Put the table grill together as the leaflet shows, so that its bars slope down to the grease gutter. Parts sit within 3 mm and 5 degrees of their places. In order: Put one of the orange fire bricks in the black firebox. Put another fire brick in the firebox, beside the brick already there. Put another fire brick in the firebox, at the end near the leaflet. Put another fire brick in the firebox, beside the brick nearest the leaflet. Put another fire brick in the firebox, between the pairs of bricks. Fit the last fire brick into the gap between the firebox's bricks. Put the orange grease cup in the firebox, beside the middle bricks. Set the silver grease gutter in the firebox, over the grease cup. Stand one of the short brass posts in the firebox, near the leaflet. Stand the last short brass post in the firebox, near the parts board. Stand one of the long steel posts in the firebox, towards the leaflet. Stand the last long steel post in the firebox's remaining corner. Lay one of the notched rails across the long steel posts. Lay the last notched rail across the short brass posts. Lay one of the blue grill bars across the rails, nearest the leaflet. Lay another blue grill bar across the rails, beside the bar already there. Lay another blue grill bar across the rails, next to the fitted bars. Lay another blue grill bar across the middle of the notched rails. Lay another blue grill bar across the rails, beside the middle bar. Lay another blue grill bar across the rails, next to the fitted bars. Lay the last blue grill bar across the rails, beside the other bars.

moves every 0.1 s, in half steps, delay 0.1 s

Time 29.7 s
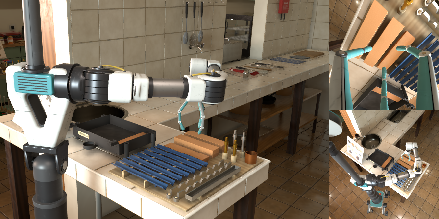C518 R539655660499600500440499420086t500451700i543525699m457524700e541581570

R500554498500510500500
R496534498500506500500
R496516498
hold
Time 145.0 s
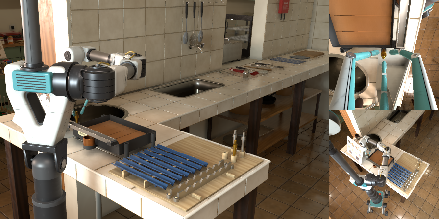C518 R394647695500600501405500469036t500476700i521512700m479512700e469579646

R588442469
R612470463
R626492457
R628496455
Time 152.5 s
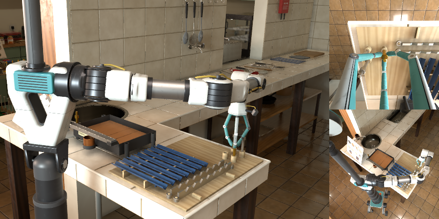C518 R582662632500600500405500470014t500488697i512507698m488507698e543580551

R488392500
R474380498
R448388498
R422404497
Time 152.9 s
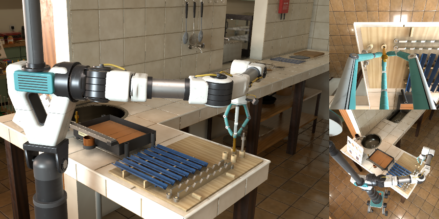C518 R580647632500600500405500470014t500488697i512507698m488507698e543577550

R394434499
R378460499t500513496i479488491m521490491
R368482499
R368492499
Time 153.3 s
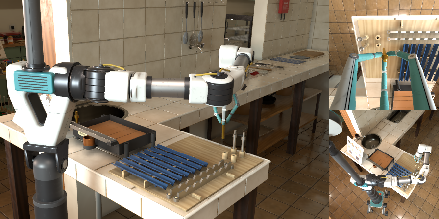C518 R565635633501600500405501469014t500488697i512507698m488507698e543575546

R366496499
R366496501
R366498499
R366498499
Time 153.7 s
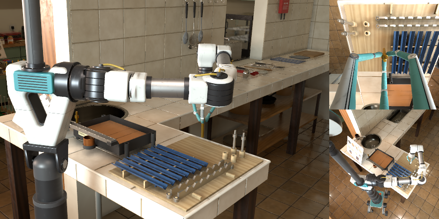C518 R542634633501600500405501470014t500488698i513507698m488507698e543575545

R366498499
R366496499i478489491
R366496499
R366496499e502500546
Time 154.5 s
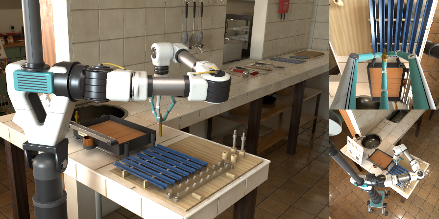C518 R496634633501600500405501470014t500488698i512507698m488507698e543577560

R368498499
R370498499
R388506499
R412516497e479506562
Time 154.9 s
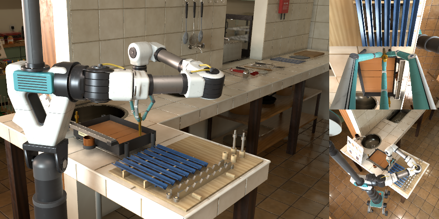C518 R474634634501600500405501470014t500488698i512507698m488507698e539578578

R446530497
R472536498
R488528498
hold
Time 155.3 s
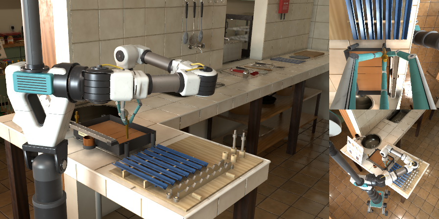C518 R462639634501600500405500470014t500488698i512507698m488507698e536580588

hold
R498498496
hold
hold
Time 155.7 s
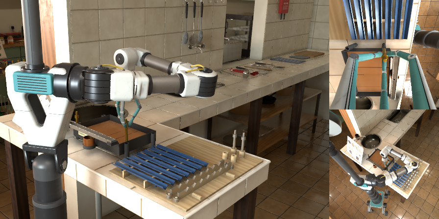C518 R462641634500600500405500470014t500488698i512507698m488507698e536581588

hold
Rt500512496i477489490m522490491
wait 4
R496498500
hold
hold
hold
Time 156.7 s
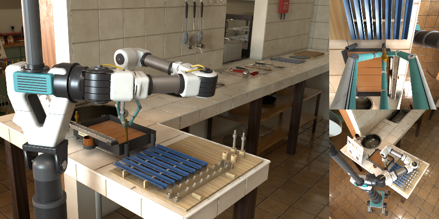C518 R462641634500600500405500469014t500488698i512507698m488507698e536581588

R500506500500500502500
R502512500500500506500
R502518500
R500516500
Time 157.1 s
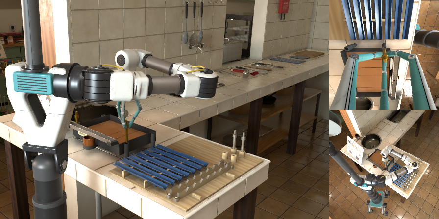C518 R462643634498600499405498470014t500488698i512507698m488507698e536582587

R498510498
hold
R496500498
hold
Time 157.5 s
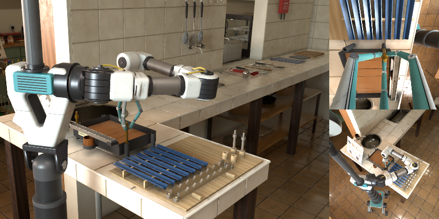C518 R463645634497600499405497469014t500488698i512507698m488507698e537583585

hold
R498522500
R498546498
R498554498
R498542498
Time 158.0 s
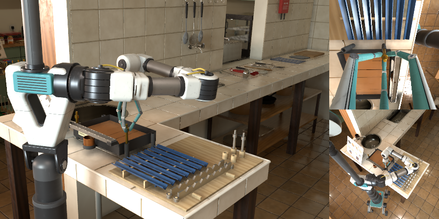C518 R463648634497600499405497470014t500488698i512507698m488507698e537584585

R496524498t500511497m523491491
hold
hold
hold
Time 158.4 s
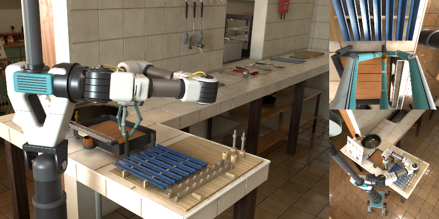C518 R463654634497600499405497470014t500488698i512507698m488507698e537586585

Rt500509497i482492493m517493493
Rt500503499i494497498m506497498
Rt500499500i501500500m499500500
Rt500499500i501501500m499501500
Rt500498500i501501500m499501500
Rt500498500i501501500m499501500
Rt500494500i505503500m495503500
Rt500493501m494503501
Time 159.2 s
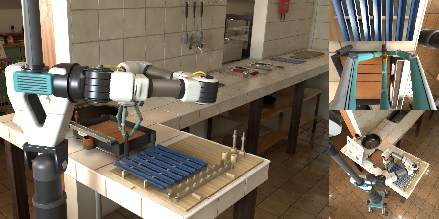C518 R463654634497600500405497470020t500485698i515509699m486509698e537586584

Rt500494501i504502501
Rt500496501i502501501
hold
Ri501500500m499500500
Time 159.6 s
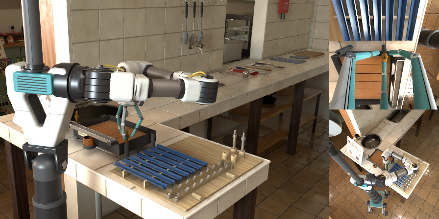C518 R463654634497600500405497470034t500476699i520512700m480512699e537586584

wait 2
R498466498
R502434500
R520408502
R544410506
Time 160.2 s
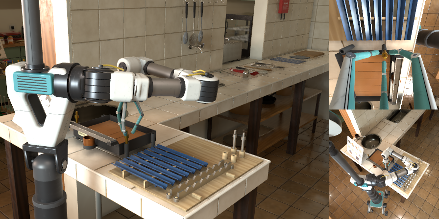C518 R463648634497600500405497469035t500476700i521512700m479512699e537585585

R578438511e523468432
R604468515
R620490517500500498500
R626498517
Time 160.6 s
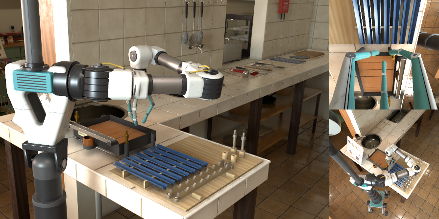C518 R477638636497600500405497469035t500476700i521512700m479512699e540579576

R626498517
R626496519
R624496519
R624496519
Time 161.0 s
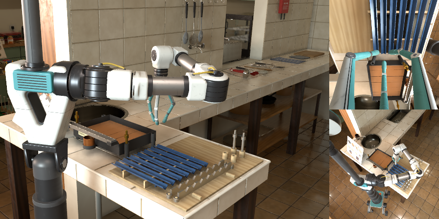C518 R500638640497600500405497469035t500476700i521512700m479512699e542578564

R624498517
R626498517502500496500
R626498517
R626496519
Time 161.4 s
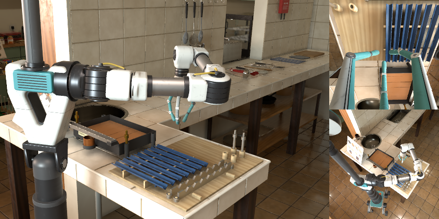C518 R522638643498600500405498469035t500476700i521512700m479512699e543578558

R624496519
R624496519
R624498519500500496500
R624496517
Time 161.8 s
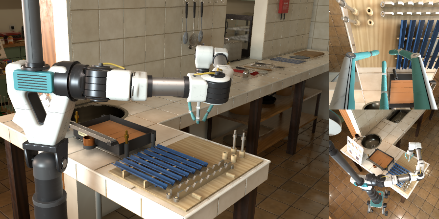C518 R542638646498600500405498469035t500476700i521512700m479512699e543578558

R626496517e498496534
R624496517
R624496517
R618498517
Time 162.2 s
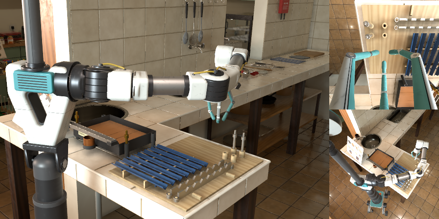C518 R567638650498600500405498469035t500476700i521512700m479512699e542577564

R598512515
R570526511
R538542504
R514546500
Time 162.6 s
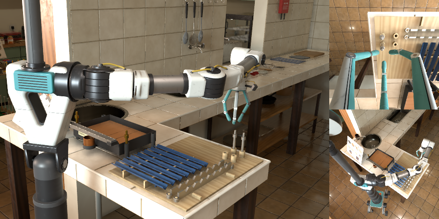C518 R583640652498600500405498469035t500476700i521512700m479512699e540577574

R502534498502500496500
hold
hold
hold
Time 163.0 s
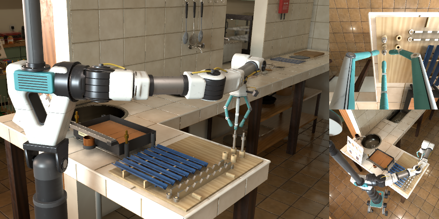C518 R585647653500600500405500469035t500476700i521512700m479512699e540579574

hold
R496514500
R496530500
R496540500
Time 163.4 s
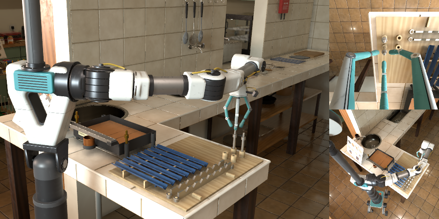C518 R585648653500600500405500469035t500476700i521512700m479512699e540579574

R498540498
R498538498
R496534496
R496522498
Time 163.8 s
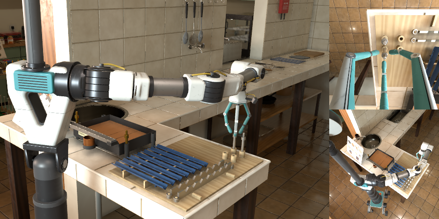C518 R585656653500600500405500469035t500476700i521512700m479512699e540582574

hold
hold
Rt500503500i497499500m502499500
Rt500508500i493496500m507496500
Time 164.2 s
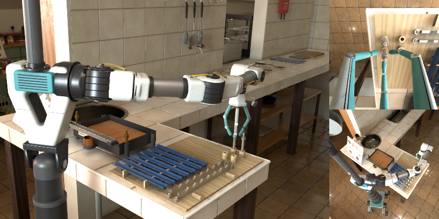C518 R585658653500600500405500469035t500476700i521512700m479512699e540583574

Rt500501500i498499500m502499500
Rt500506498i492495497m508495497
Rt500503500i498499500m502499500
Ri497499501m503499501
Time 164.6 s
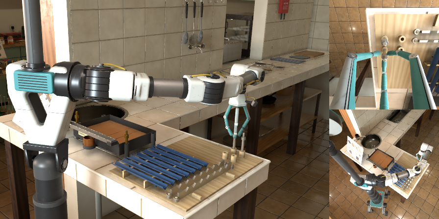C518 R585658653500600500405500469020t500483698i514508698m486508698e540583574

Rt500499501i500500501m500501501
Rt500506497i490494496m509495496
Rt500514494i482489492m518490492
Rt500517493i479488490m521488490
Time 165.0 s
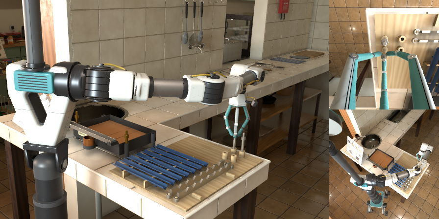C518 R585658653500600500405500469016t500485698i512507699m488507698e540583574

Rt500515495m520488491
hold
hold
Rm519487491
hold
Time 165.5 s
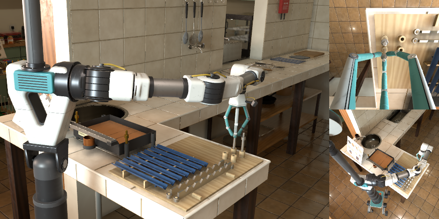C518 R585658653500600500405500469014t500486698i512506698m489508698e540583574

hold
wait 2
R494494496
hold
hold
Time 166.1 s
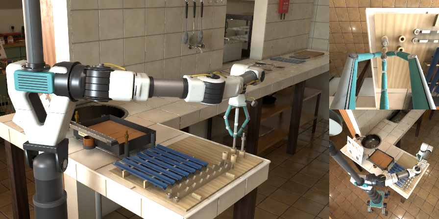C518 R585658653500600500405500469014t500486698i512506698m488507698e540583574

hold
hold
R498462498
R496426498
R484392504
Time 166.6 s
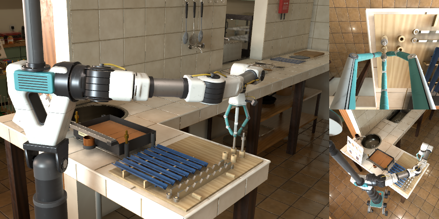C518 R585657653500600500405500469014t500486698i512506698m488507698e540583574

R468382510
R438398523
R412422535i479490491
R390456545
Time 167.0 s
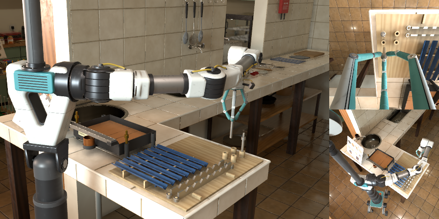C518 R579638656500600501405500469014t500486698i512506698m488507698e540577574

R380478551
R376492553e492502534
R376496553e490502538
R376496551e488504542
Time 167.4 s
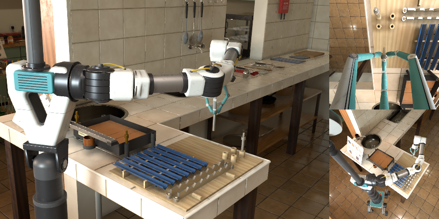C518 R559634665501600500405501469014t500486698i511507698m488507698e540577577

R374496551e486504544
R376496551
R376496553
R376496553
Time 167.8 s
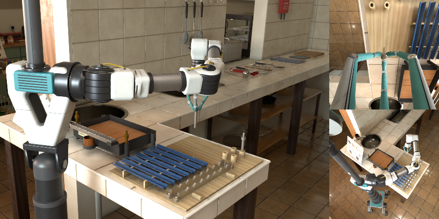C518 R538634674501600500405501469014t500486698i511507698m488507698e537577585

R376496553
R376496551
R376496551
R376496551
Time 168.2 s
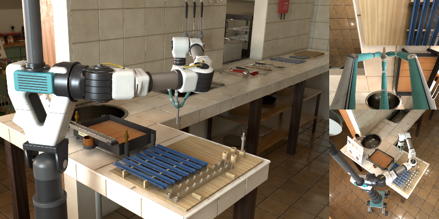C518 R517634684500600500405500469014t500486698i511507698m488507698e532578596

R376496553
R376496553
R376496551
R378496551
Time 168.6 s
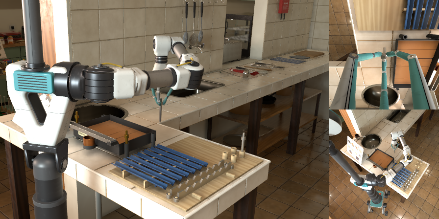C518 R496634694500600500405500469014t500486698i511507698m488507698e524578609

R378496551
R378496551
R376496551
R376496551
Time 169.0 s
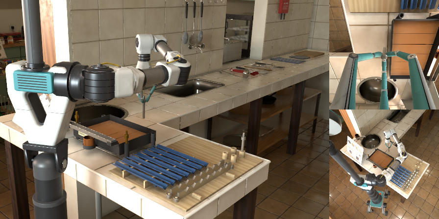C518 R475634703500600500405500469014t500486698i511507698m488507698e513578622

R376496553
R376496553t500514495i480488491m520487491
R376496553
R376496551
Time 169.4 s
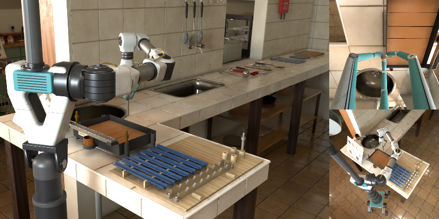C518 R454634713500600500405500469014t500486698i511507698m488507698e497577634

R378498551
R380498549
R386500547
R408508537
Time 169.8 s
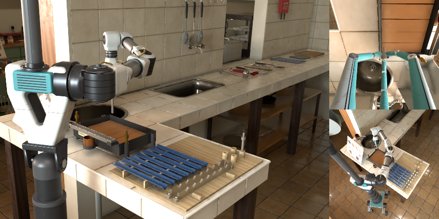C518 R433634722500600499405500469014t500486698i512506698m488507698e477575644

R436518525
R468516512
R488508502
hold
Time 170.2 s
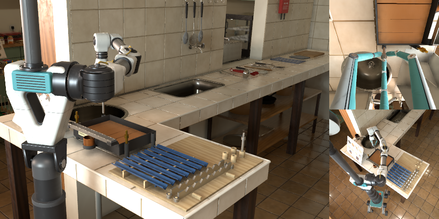C518 R422637727500600500405500469014t500486698i512506698m488507698e462574647

hold
hold
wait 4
R498498498
hold
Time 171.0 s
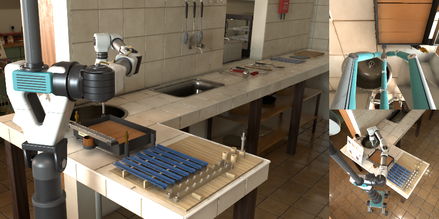C518 R422637727500600500405500469014t500486698i512506698m488507698e463574647

hold
R496506496i479490491
R496512494502500498500
R496518494
R498516496
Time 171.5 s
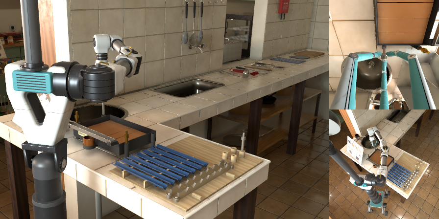C518 R422638727500600500405500469014t500486698i511507698m488507698e463575647

R498510496
R498504498
hold
hold
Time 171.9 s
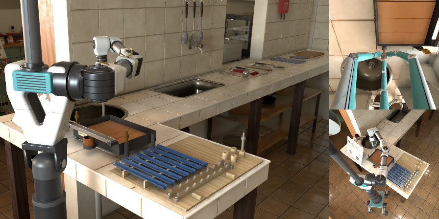C518 R422641727501600501405501469014t500486698i511507698m488507698e464576647

hold
R498522496
R498546496
R498556496
R498542498
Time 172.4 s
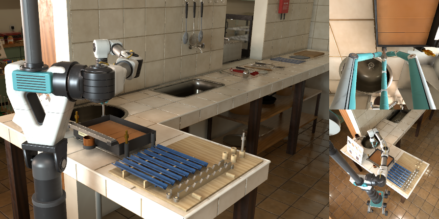C518 R422646727501600501405501469014t500486698i511507698m488507698e464578647

R496524498
hold
hold
hold
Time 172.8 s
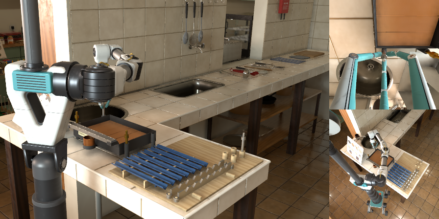C518 R422651727501600501405501469014t500486698i511507698m488507698e464581647

Rt500510497i484491494m515490494
Rt500503499i495497498m505496498
Rt500499500i501500500m499500500
Rt500499500i501501500m499501500
Rt500499500i501501500m499501500
Rt500498500i501501500m499501500
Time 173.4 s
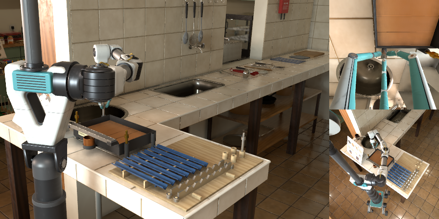C518 R422651727501600501405501469019t500484698i513508698m486508698e464581647

Rt500495500i505503500m495503500
Rt500494501i506504501m494503501
Rt500495501i505503501
Rt500497501i503502501m497501501
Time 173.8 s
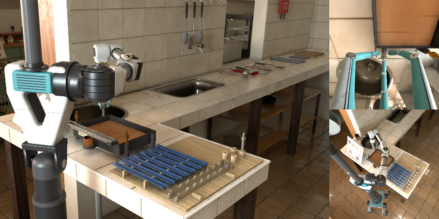C518 R422651727501600501405501469031t500478699i518511699m481511699e464581647

hold
Rm499501500
Ri501500500
hold
Rt500499500
hold
R498492496
R498464496
R504434494
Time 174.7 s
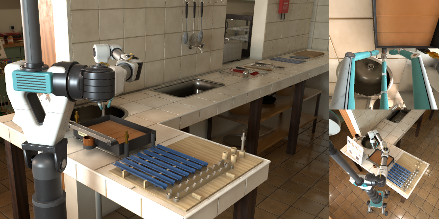C518 R422650727501600501405501469036t500475699i521512700m479512699e464581647

R532424482
R564438465
R596464451
R615484443
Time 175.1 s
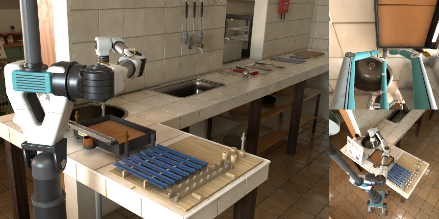C518 R427640725501600501405501469036t500475699i521512700m479512699e470577646

R619494441
R619496441
R617496441
R617498441498500500500
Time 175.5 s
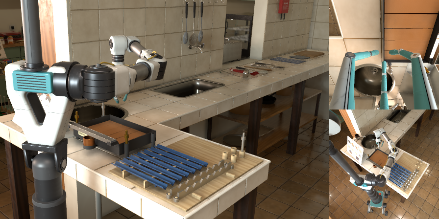C518 R448638715501600502405501469036t500475699i521512700m479512699e492578637

R617498441
R617498441
R617498441
R617498441
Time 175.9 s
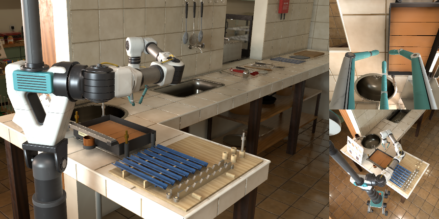C518 R468638705500600502405501469036t500475699i521512700m479512699e509579626

R617498441
R619496441
R619496441498500500500
R619498441
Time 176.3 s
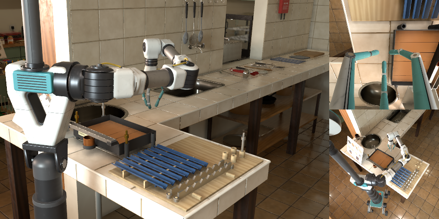C518 R489638695500600501405501469036t500475699i521512700m479512699e522580612

R617498441
R617498441
R617496441
R617496441
